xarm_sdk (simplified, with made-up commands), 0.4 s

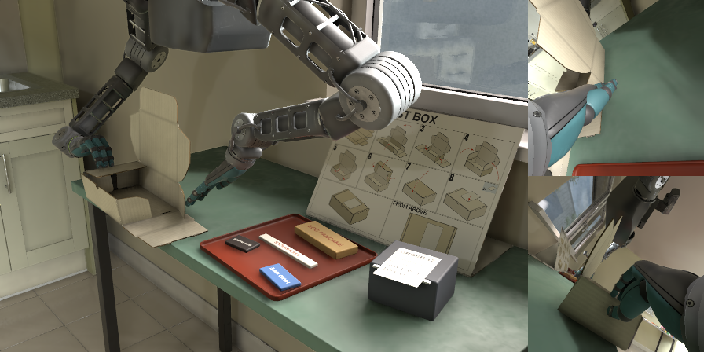R 157 -284 867, -13 81 -57, -10 56 82, 18, tips 15 30 125, 21 63 126, 4 64 126, -12 63 121. L -20 84 832, -5 13 -99, -42 90 13, 29, tips 55 -104 74, 26 -143 97, 4 -153 102, -17 -145 98. Base. Camera 507 1123 1330, -48 -81 -33, -86 51 0
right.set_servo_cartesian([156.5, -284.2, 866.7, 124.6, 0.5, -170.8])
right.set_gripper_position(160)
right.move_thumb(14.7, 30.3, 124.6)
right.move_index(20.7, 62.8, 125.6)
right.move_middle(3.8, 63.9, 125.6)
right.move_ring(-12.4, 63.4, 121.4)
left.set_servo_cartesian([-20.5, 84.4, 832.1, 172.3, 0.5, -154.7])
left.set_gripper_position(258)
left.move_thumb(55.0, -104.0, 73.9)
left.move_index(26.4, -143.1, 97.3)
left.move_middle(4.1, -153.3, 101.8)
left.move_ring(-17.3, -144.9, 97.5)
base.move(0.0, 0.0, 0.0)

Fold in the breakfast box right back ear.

right.set_servo_cartesian([154.8, -279.8, 855.2, 126.1, 0.0, -171.3])
right.set_gripper_position(26)
right.move_index(20.8, 62.8, 126.5)
right.move_middle(5.1, 36.5, 109.8)
right.move_ring(-12.4, 63.6, 121.5)
left.set_servo_cartesian([16.9, 86.6, 832.7, 172.3, 0.4, -159.8])
left.set_gripper_position(260)
left.move_middle(4.1, -153.6, 101.5)
left.move_ring(-18.4, -145.1, 97.1)
base.move(0.0, 0.1, 0.0)
